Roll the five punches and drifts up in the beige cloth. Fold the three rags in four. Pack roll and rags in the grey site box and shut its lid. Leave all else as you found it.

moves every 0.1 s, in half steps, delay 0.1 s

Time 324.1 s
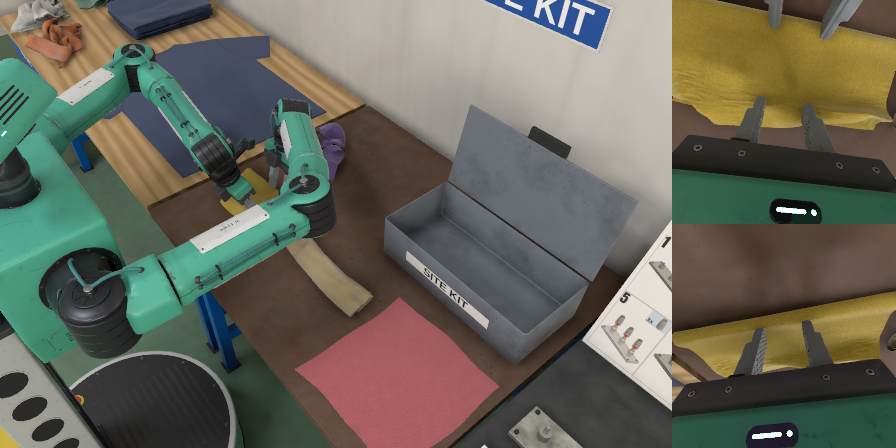C545 R457743521477595480566500425042e483679441 L440744507523595520566500425043e370678567

R497510497 L497510499
hold
R499498498500500500500 L499498498500498500497
hold
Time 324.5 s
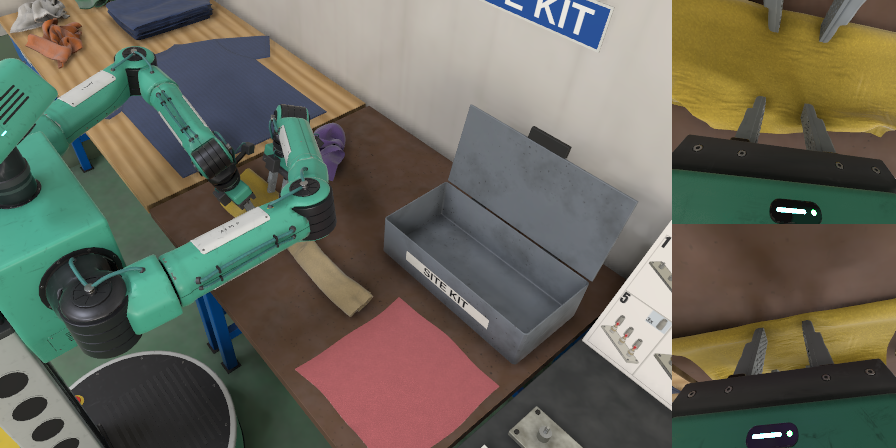C545 R456745521477595480566500425042e483680441 L440746507523595520566500425043e370679567

R499498498
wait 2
R499500498
R499502498 L499502498500500500503
R499504498 L499504498
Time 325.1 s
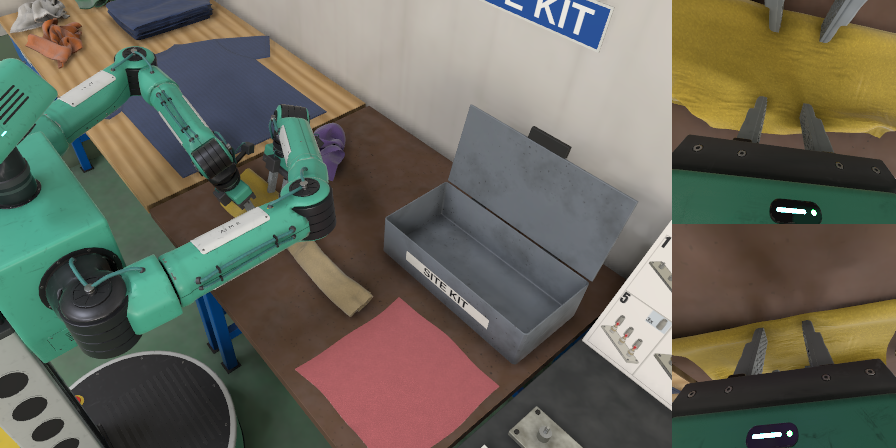C545 R456745521477595480566500425042e483680441 L440746507523595520567500426040e370679567

R499504498 L499506498
R499506498 L499506498500500500497
L499504498
L499506498
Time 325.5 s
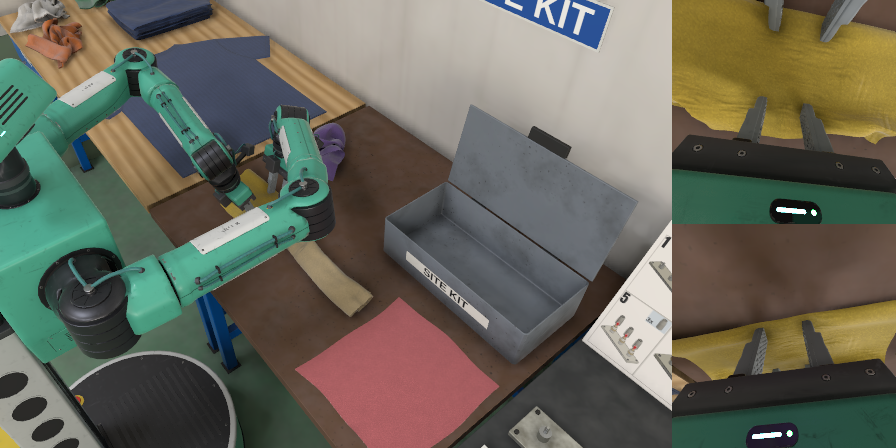C545 R456746521477595480566500425042e483680441 L440747507523595520567500426040e370680567

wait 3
R499506498500500500495 L499504498500500500497
hold
hold
R499504498
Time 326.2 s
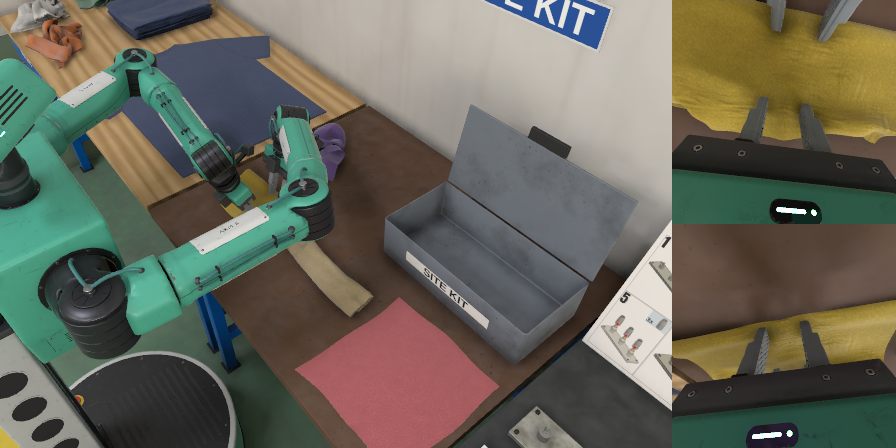C545 R456746521477595480566500425037e483681441 L440747507523595521567500426037e370680567

R499504498500500500496 L499504498500500500497
hold
hold
hold
R499506498500500500497 L497504499498502501495
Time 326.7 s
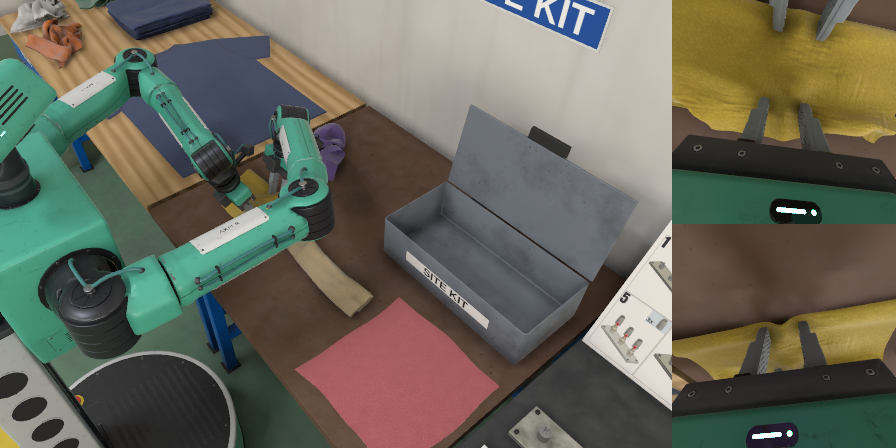C545 R456746521477595480566500425033e483681441 L440747507523595521567500426035e370680567

R499506498500500500497
L499504498500500500500
R499504496
R499504496500500500495 L499506498501500502497
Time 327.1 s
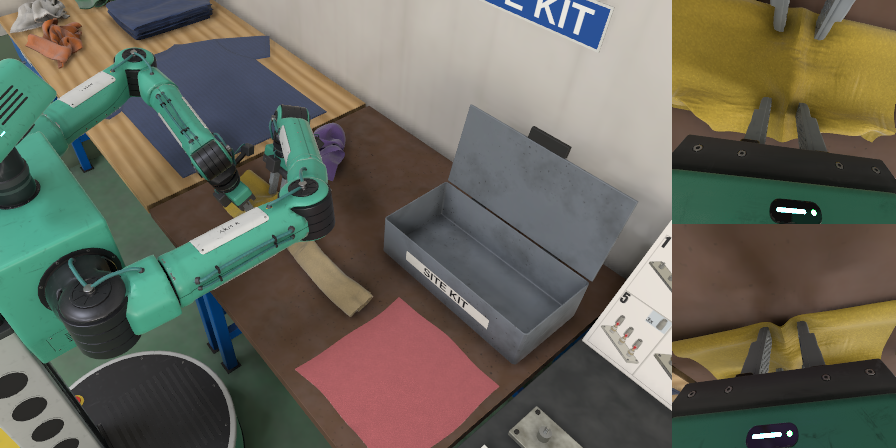C545 R456746521477595479566500425031e483681441 L440747507523595520567500425030e370680567

hold
R499506498 L499504498
hold
R499506498500500500497 L499504498500500500495
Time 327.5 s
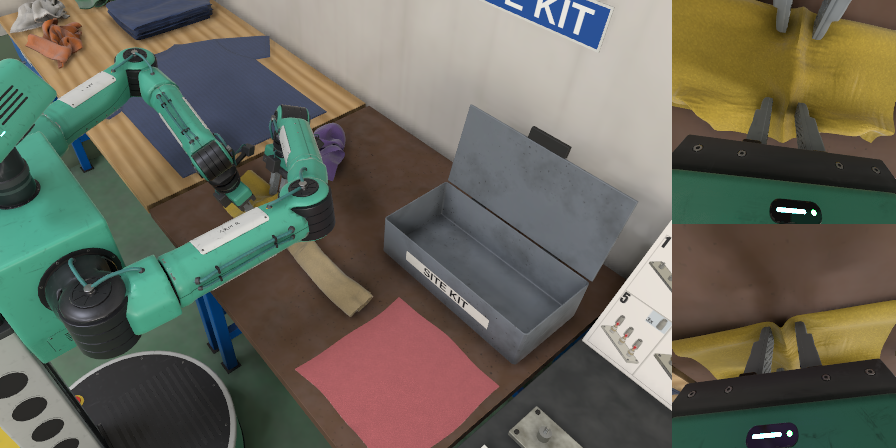C545 R456746521477595479566500425026e483681441 L440747507523595521567500425027e370680567

hold
R499504498
hold
R499506498500500500495 L497506499498500501497
hold
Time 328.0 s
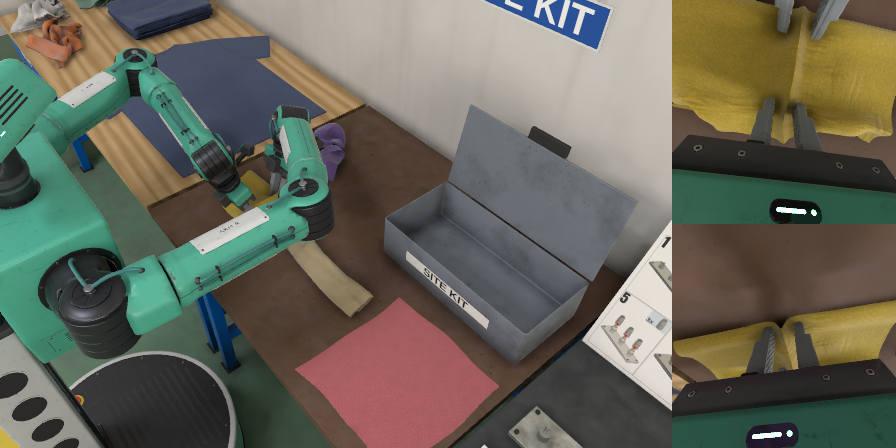C545 R457746521477595479566500425019e483681441 L440747507523595521567500425020e370680567

L497504499
R499504498
R499504498502500499497 L499504498500500500496
hold
L499506498
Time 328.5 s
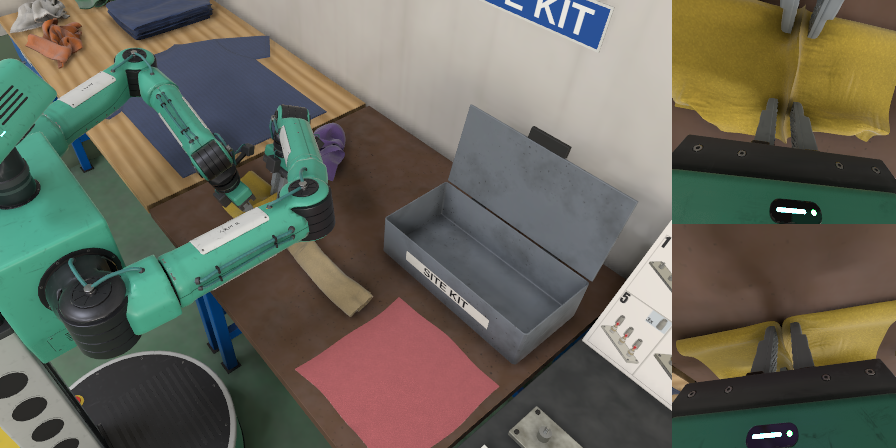C545 R457746521477595480566500425016e483681441 L440747507523595520567500425016e370680567

R499506498
R499506498500500500496 L497504499501500502496
hold
hold
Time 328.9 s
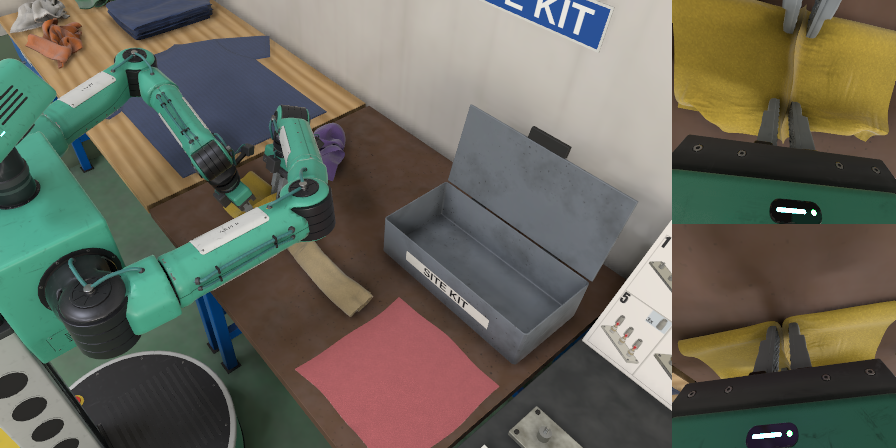C545 R457746521477595480566500425012e483681441 L440747507523595521567500425012e370680567

R499504498 L499506498
R499504498500500500494 L499506498500500500494
R499506498500500500494 L499504498500500500494
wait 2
R499504496 L498506501
hold
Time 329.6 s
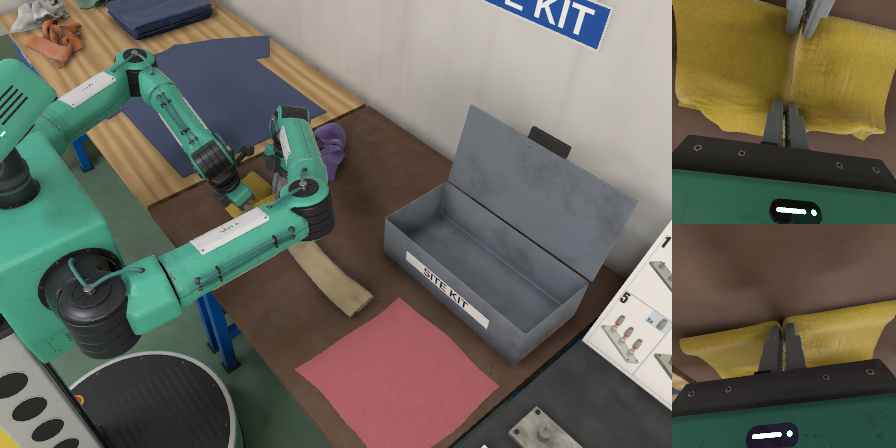C545 R457746521477595480566500425005e483681441 L440747507523595521567500425005e370680567

R499506498
L497504499
hold
R499504498
hold
L500506500
R499506498
L497504499
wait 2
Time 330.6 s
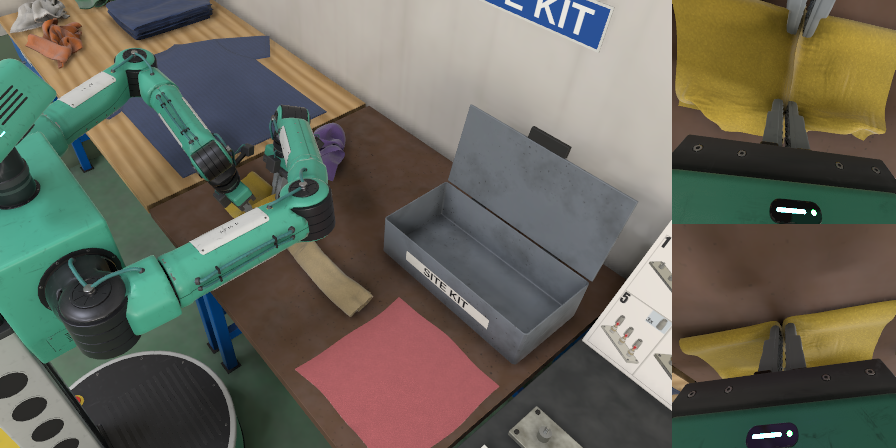C545 R457746521477595480566500425005e483681441 L440747507523595521567500425005e370680567

R499504498
L500506500
hold
R499506498
hold
L498504501
hold
hold
R499504498 L499506498
hold
hold
R499506498
L498504501
hold
R499504498
L499506498
hold
R499506498
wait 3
R499504498 L499504498
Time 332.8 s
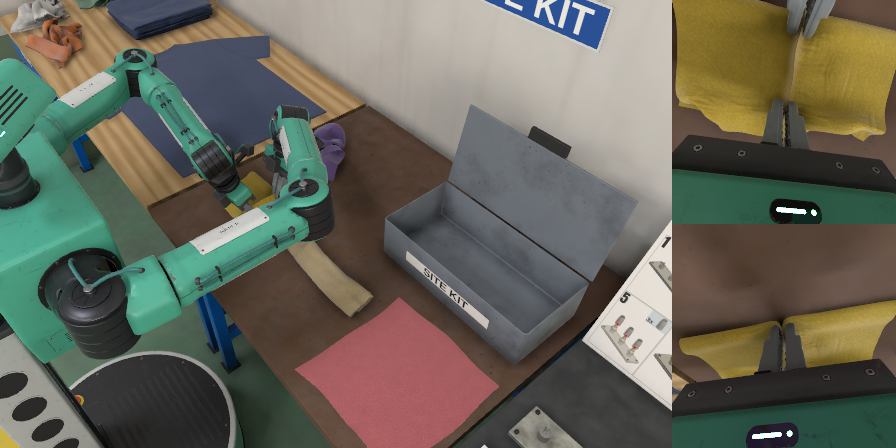C545 R457746521477595480566500425005e483681441 L440747507523595521567500425005e370680567

hold
hold
R499506498
hold
L500506500
R499504498
hold
R499506498
hold
L499504498
hold
R499504498
L499506498
hold
hold
R499506498 L499504498
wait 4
R499496498 L499496498
R499484496 L497482499
R499464496 L497462499498502501500
R500446494 L496448495
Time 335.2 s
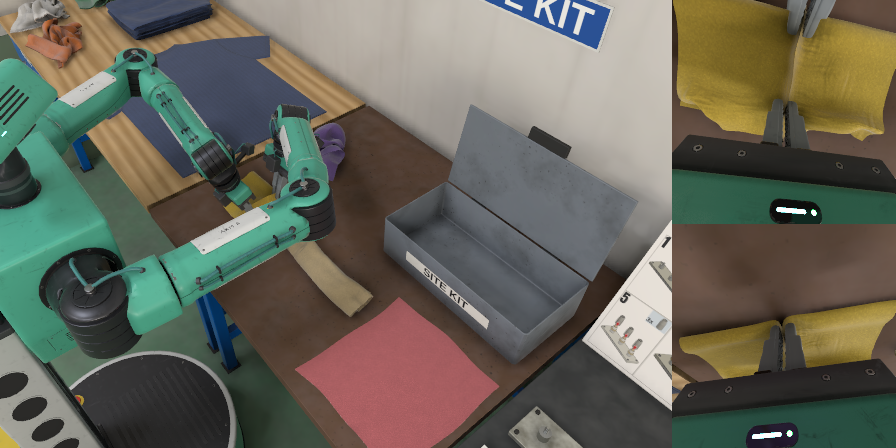C545 R457745521477595479566500425005e483680441 L440746507523595521567500425005e370680567

R500438494500502500500 L498440494500502500500
R500438496500504500500 L499436496
R502442495500504500500 L499440496500504500500e494462500
R502446493500504500500 L499446496500506500500
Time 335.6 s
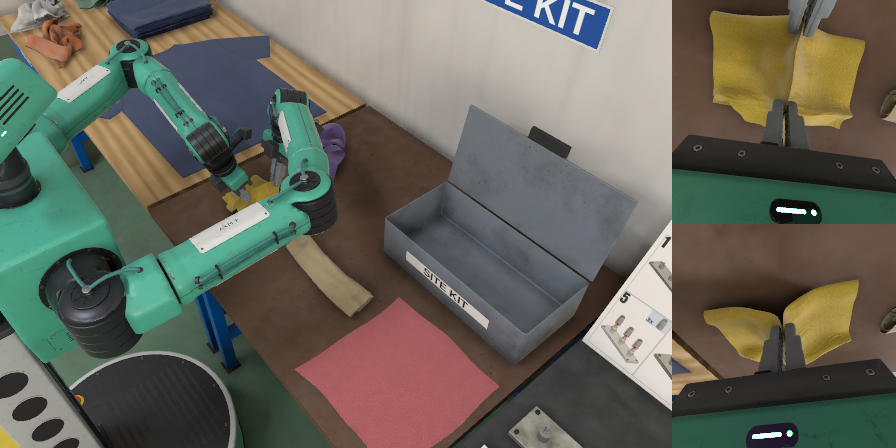C545 R457730521476595480565500424005e484672439 L440732506523595519565500424005e368671567

R499446487499506498500 L495446493500506500500
R500444485500510500500 L494444491500508500500
R499444481500512500500 L493444488500512500500
R501444480500512500500e508468482 L492444486501514502500
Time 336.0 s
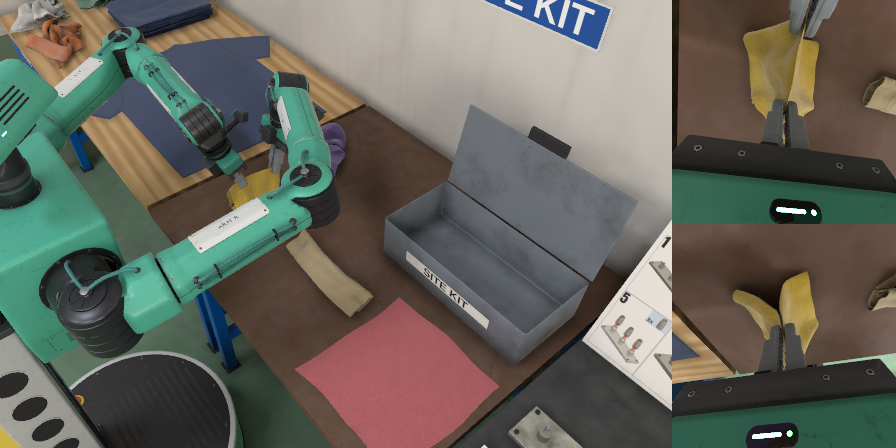C545 R457720519476595481561500421005e485668437 L439721505524595518561499421005e367666567

R499448481500512500500 L490450487501512502500
R499456481500512500500 L491456488500512500500
R499468486500510500500 L493468492500510500500
R501478491500506500500 L495478493500506500500
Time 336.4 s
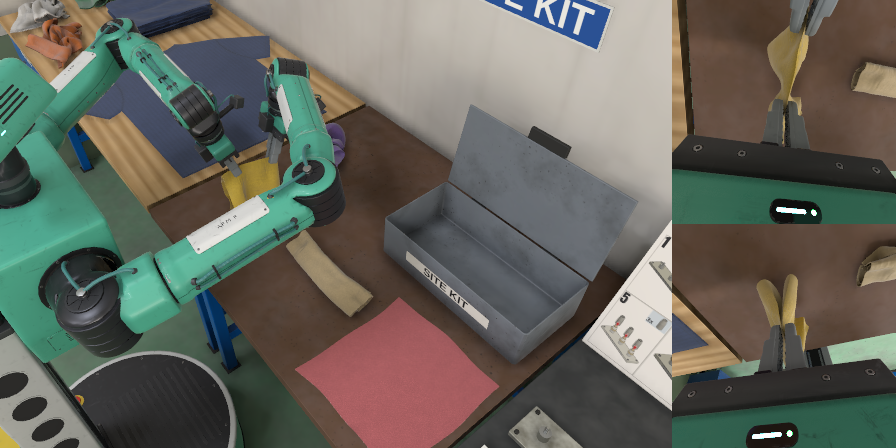C545 R457709514474595483554500416005e487661432 L438710503526595516553500415005e365660567

R500490496
hold
hold
hold
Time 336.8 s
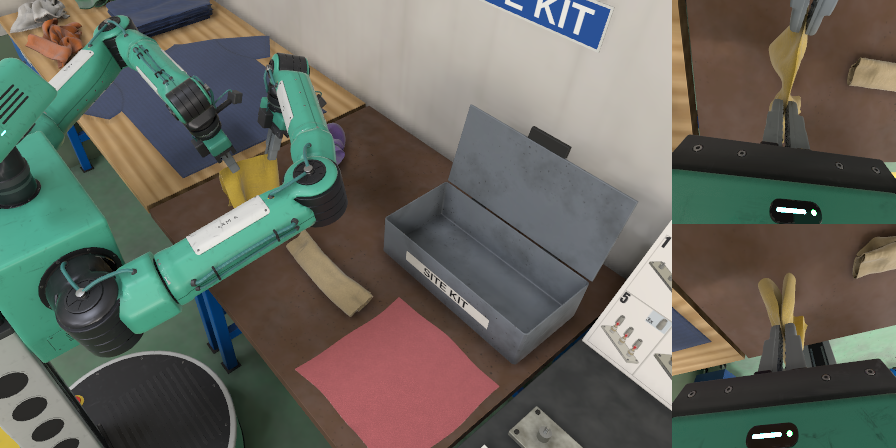C545 R457706513473595484551500414005e488660430 L437707503526595515551500414005e365659567

hold
hold
hold
hold
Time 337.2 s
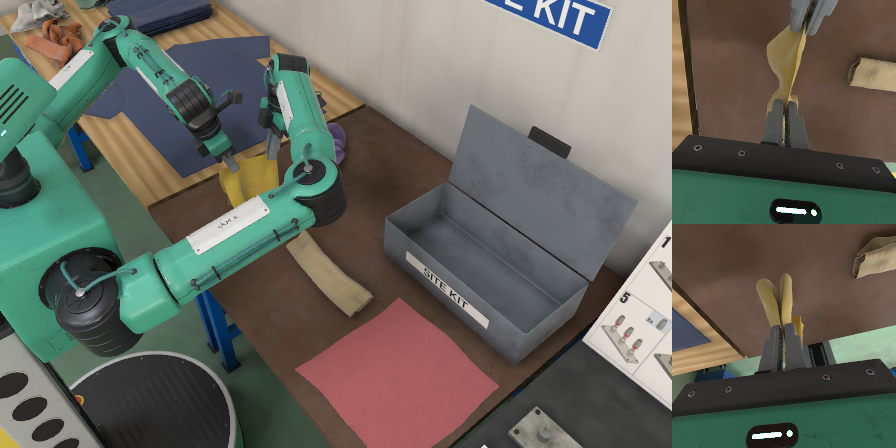C545 R457706513473595484551500414005e488660431 L437708503526595515551500414005e365659567

hold
hold
hold
hold
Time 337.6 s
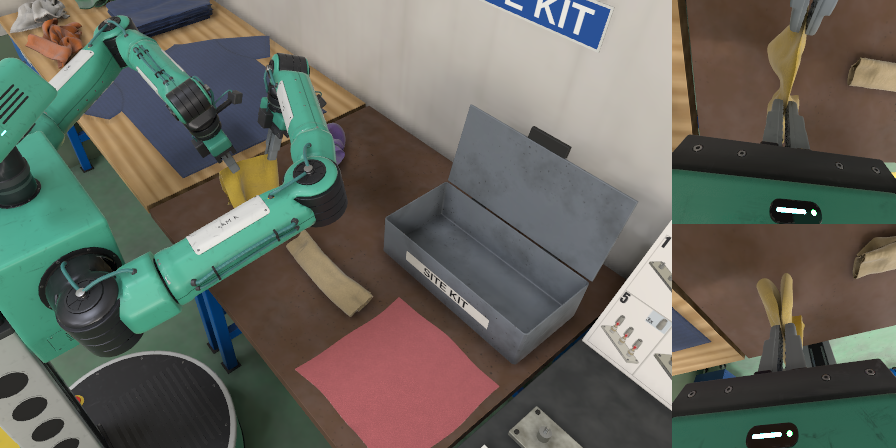C545 R457706513473595484551500414005e488660431 L437708503526595515551500414005e365659567

hold
hold
hold
hold
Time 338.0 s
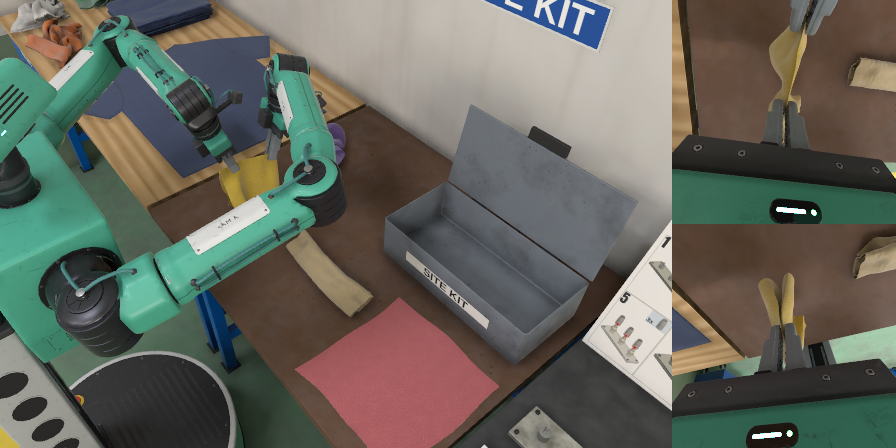C545 R457706513473595484551500414005e488660431 L437708503526595515551500414005e365659567

hold
hold
R491498499 L490498497
R478498500 L480498497500498500500
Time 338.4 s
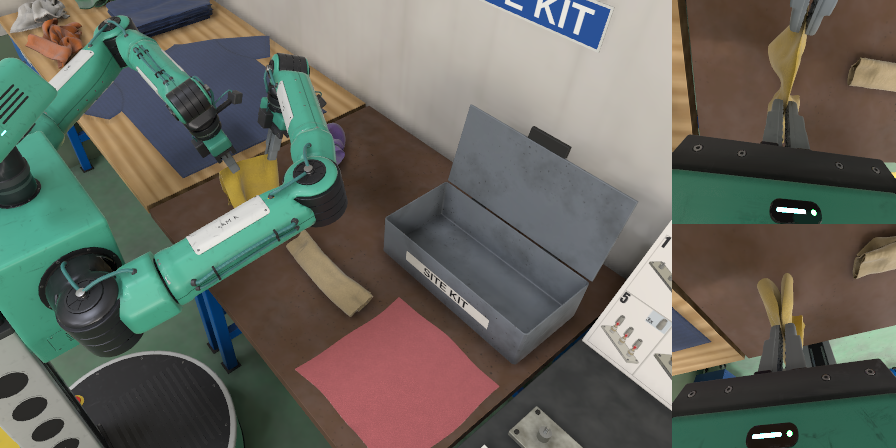C545 R457706513473595484551500414005e488660431 L437708503526595515551500414005e365659567

R463500499502496499500 L464500497502496499500
R451500500502494499500 L454500497502494499500
R442502499500494500500 L446502493500494500500
R438502496500494500500 L443504492500494500500e471496509
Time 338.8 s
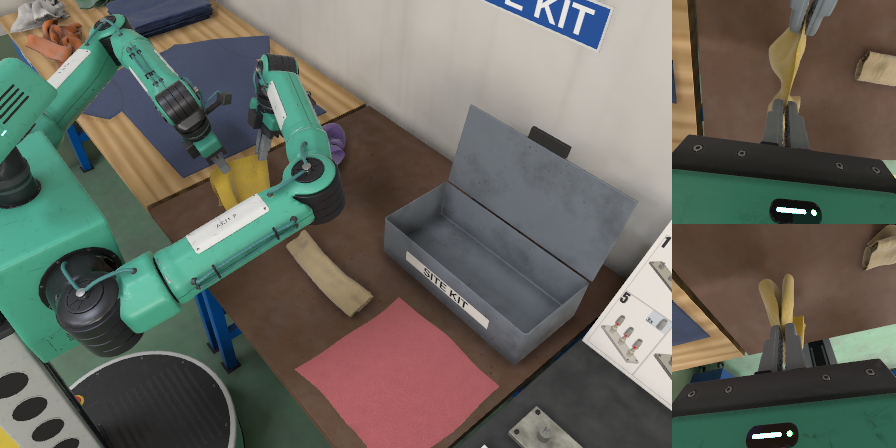C545 R448707514474595484554500416005e486660434 L429708502526595517554500416005e360659569

R441504493500494500500 L444504490500492500500
R444506488500494500500 L448504484501492502500
R443512482500494500500e493500509 L447512476501492502500
R446516476500492500500 L448518471500492500500
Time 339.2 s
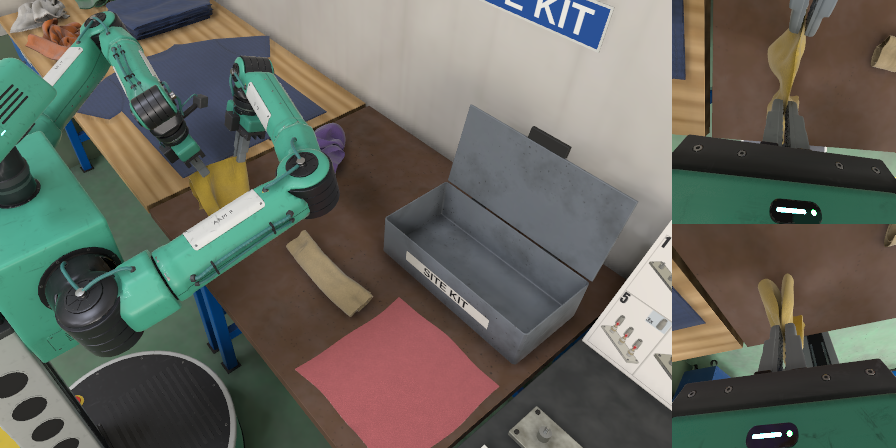C545 R436708513475595482557500418005e484660436 L418709501525595518558500418005e357658570

R454520477 L457520474500494500500
R468522478501496502500 L471522475
R490522474 L493524472
R513522467 L513522467
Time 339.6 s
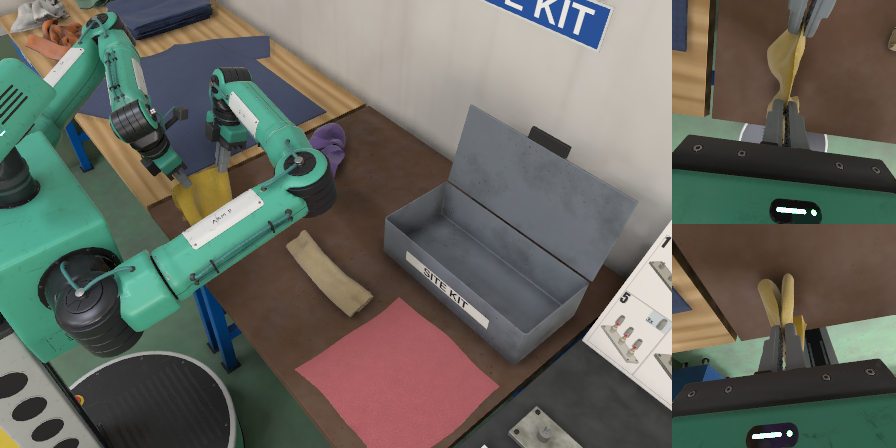C545 R426713508476595481561500421005e485662436 L408714495525595519561500421005e360659569

R527520455 L527522455
R535520447 L535520447500498500500
R537520447e531508449 L539520446e573506462
R536520449 L536520449e566504461
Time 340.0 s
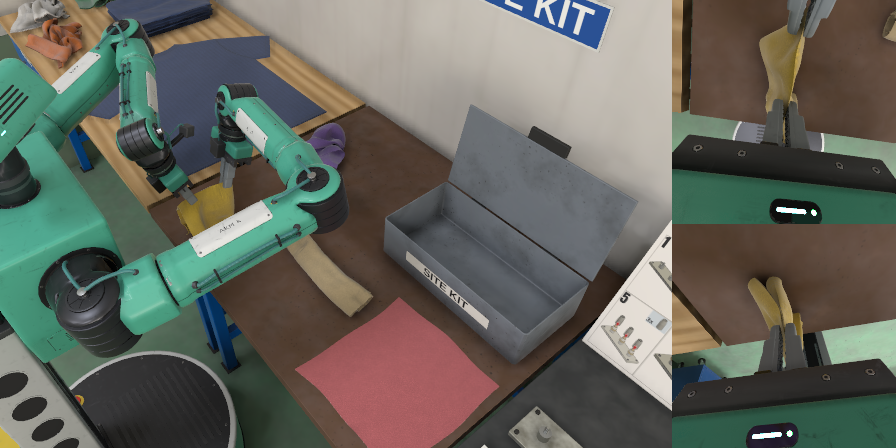C545 R431718500475595481561500421005e490664429 L414719486524595519562500421005e372660564

R533518453503500501500 L533518453501502502500
R532520455505500502500 L531518458503502503500
R531518458507500506500 L531518458507500506500
R531518460507500508500 L531518458509500507500
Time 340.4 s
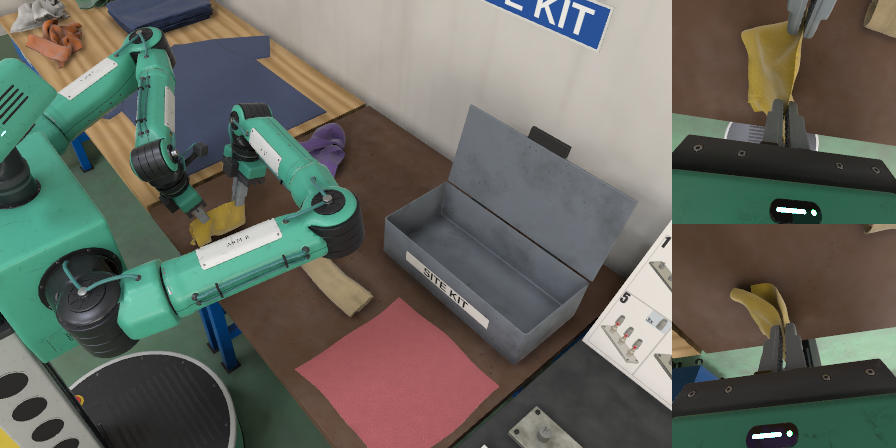C545 R440723488474595484561504421005e497668413 L422724475522595521561503421005e390661551

R531518460510500509500 L531518460512500508500
R530518460512500508500 L530518460512500508500
R527520459509500507500 L530520460509500507500
R528522461509500507500 L530522460509500507500
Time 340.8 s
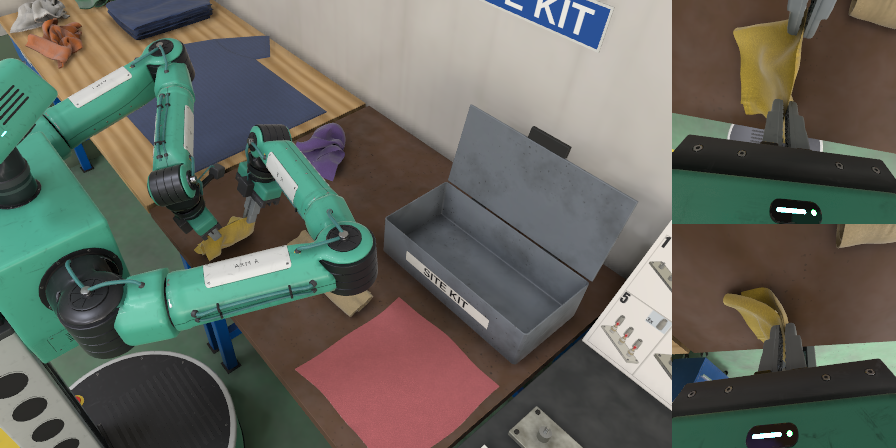C545 R446727480468594491561513422005e501673401 L429728467517594529561513422005e400662541

R528524463510500509500e512522427 L528524461509500507500
R530524460510500509500 L528524461510500509500
R528524461510500509500 L528524463510500509500
R525524464511500506500 L527524466511500506500
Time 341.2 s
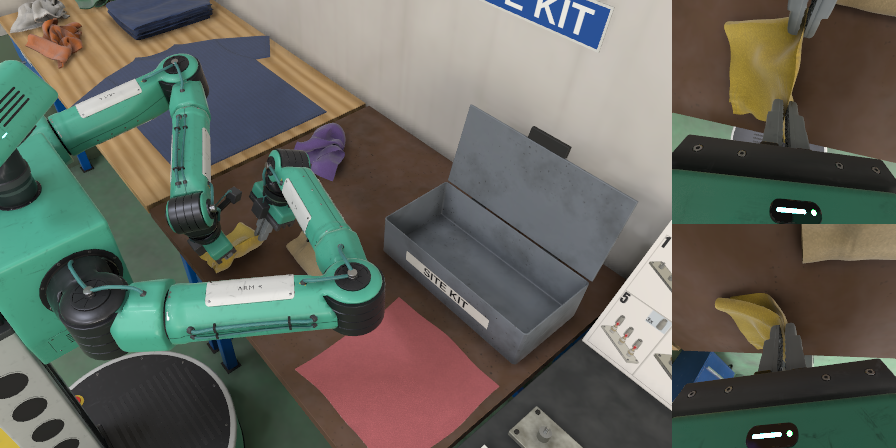C545 R453733472462593498560523423005e503678385 L435734458510593536560523423005e410665528

R522522470511500506500 L522524470511500506500e529508448
R521522470509500507500 L521522470509500507500e525508449
R519526473509500507500 L519524473509500505500
R519526473509500507500 L518524474509500505500
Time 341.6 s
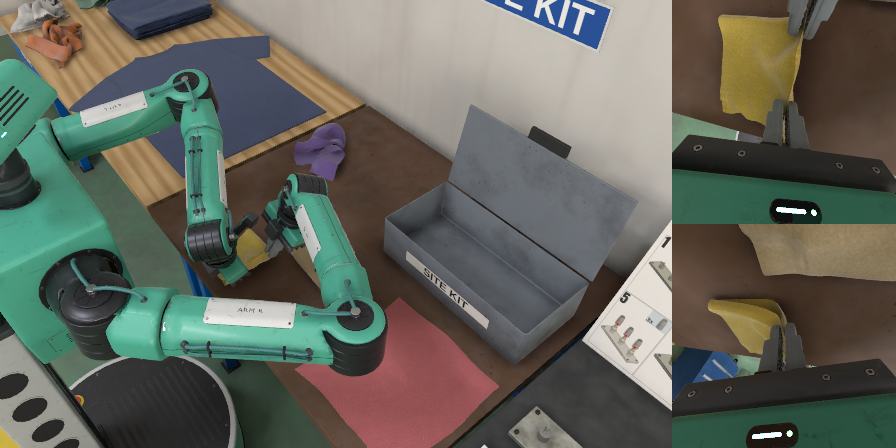C545 R458738464457590506558532425005e503683371 L441739451505590544558533426005e417667514

R513518480507500506500 L513518480507500506500
R507512486503500503500 L509512486504502505500
R502504495 L502506495
hold
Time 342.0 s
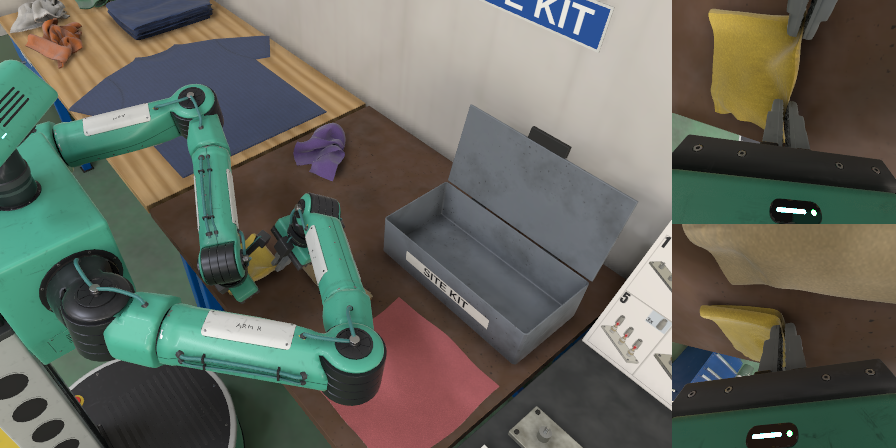C545 R462743459453588510557539427005e502687362 L445744446501587548556539427005e420670506

R498498501500500500500
hold
R498498501500500500504 L498500501499498498504
R498498501 L500498500
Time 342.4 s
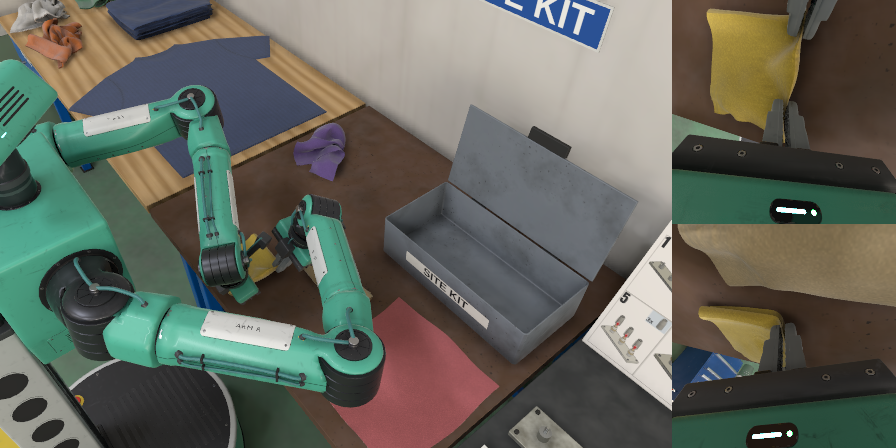C545 R462743459453588510557539427005e502687362 L445744446501588548556539427005e421670506

R499498498500500500513 L499498498500500500516
R500498496 L500498496
R500496496500500500508 L502498495502500499508
R502496495 L504498494
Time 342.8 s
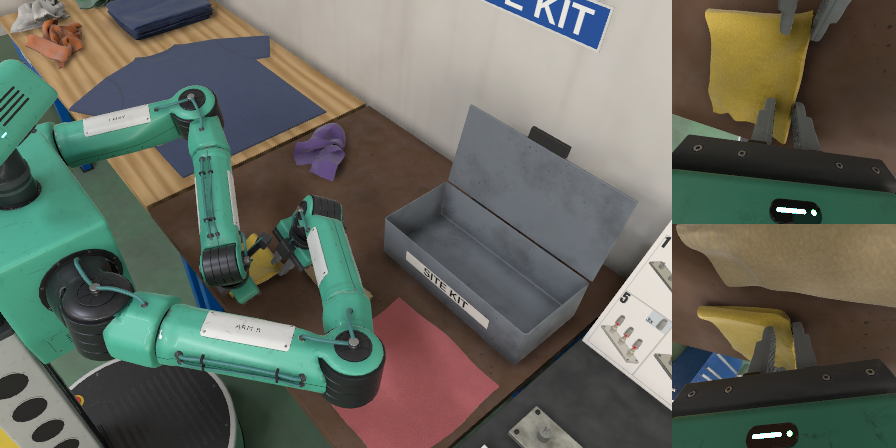C545 R463743459453588510557539427020e502687361 L445744445501588548557539428021e421670505

R505496491 L507496491499500498500
R511494485 L510494483497500497500
R517490478497500499500 L516492476497500497500
R519486473494500496500 L518488474494500496500
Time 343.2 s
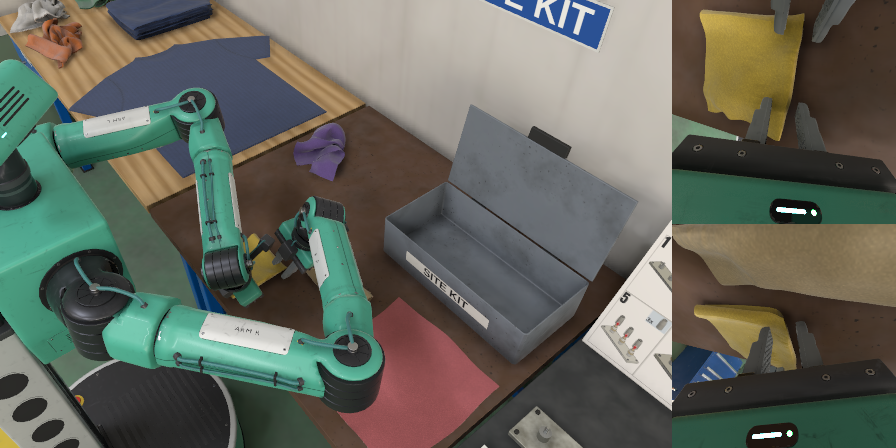C545 R465743457453588510556539427028e501687359 L447744443502588548557538427029e421670503

R518482476493500494500 L514482475493500494500
R516474487490504491500 L506472489490504491500
R514464497486510491500e504470516 L498462501486510491500
R515452505482516488500 L493452509482516488500
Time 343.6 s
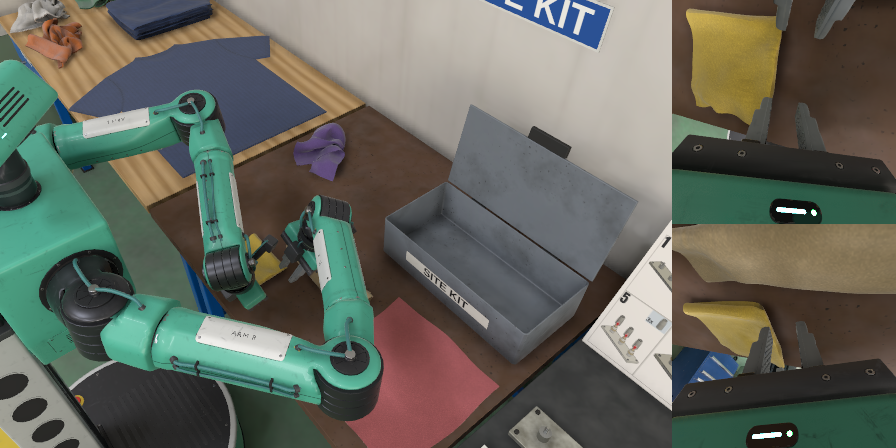C545 R469739452457590506557533425028e501684356 L451740438506590543558532425029e422669502

R517448506482518486500 L491450510482518488500
R515456505485516489500 L491456506485516489500
R509468505489512494500 L495468504488512492500
R503484503494506496500 L496484501494506496500
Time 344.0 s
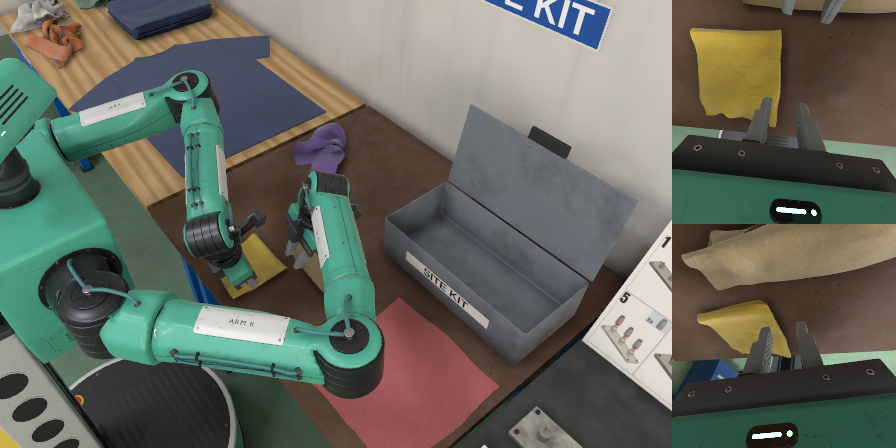C545 R473728453465594499548517414028e502676361 L450729440520594528549515414029e417664515

L498494501
hold
hold
hold
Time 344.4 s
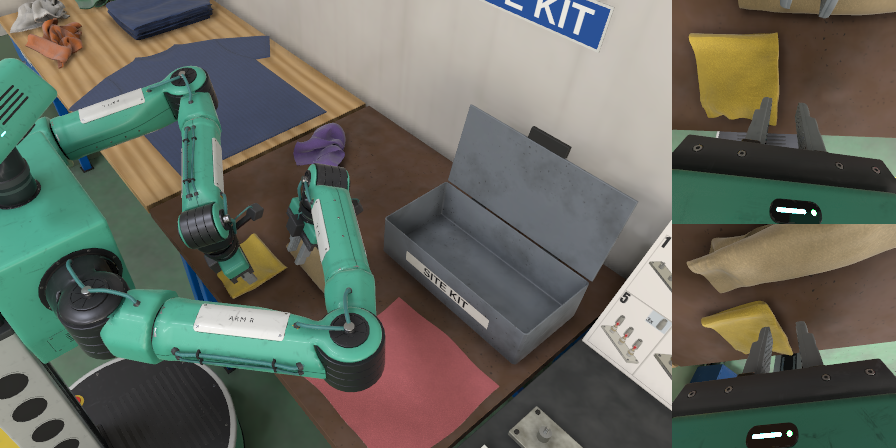C545 R474727453466594498547515413028e502675362 L450728440521594526548513413029e416664515

hold
R496498501 L496498501
L495500504
R496498501
hold
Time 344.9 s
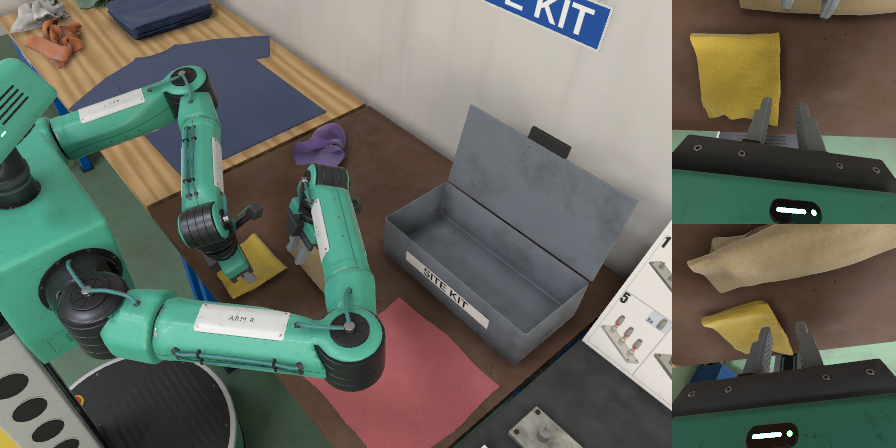C545 R474727453466594498547515413028e502675362 L449728440521594526548513413029e416664516

L497498499
hold
R498498501498502501500 L497496503
R501496504497504499500 L497494510
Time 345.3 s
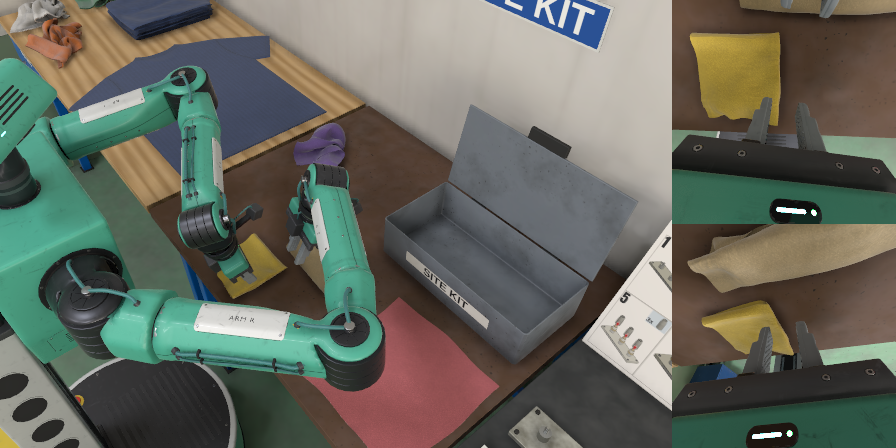C545 R474727453466594498546514413028e502675362 L449728441521594526548513413029e416664516

R505492507497508497503 L497492520498502501503
R507488508496514495500 L495488530496502501500
R511486511495520493500 L495484541496502501500e475492546
R516484513493522492500 L496482549496504501500e469490553
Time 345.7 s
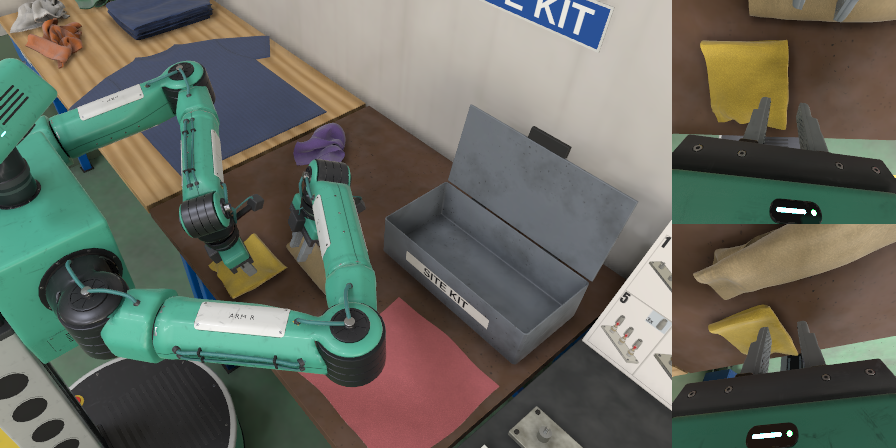C545 R476725455469595498537510408031e502674364 L449726447521595524546512412032e413663523

R519482516492526490503 L496480560494504502503
R520482518492530490500e500476517 L494478567494504502500
R521482520492532490500 L495480569494504502500
R523480519492534490500 L495480569494504502500
